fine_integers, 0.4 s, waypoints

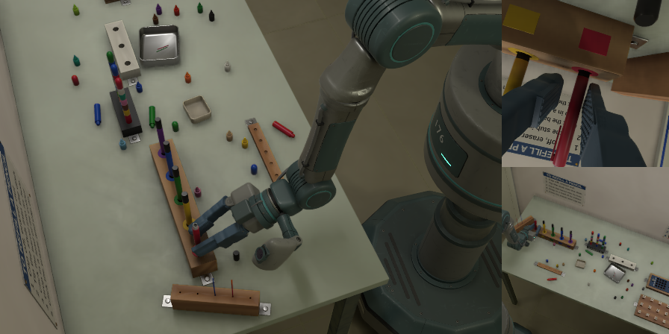R 720 119 76, 89 9 -45, -10 100 0, 25. Base. Camera 755 701 1217, -13 -54 -83, -97 24 -1
72024,11884,7609,-984,20324,644,2494,0,0,0

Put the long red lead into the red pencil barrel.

68774,11910,8500,-989,20316,634,1094,6,-8,0
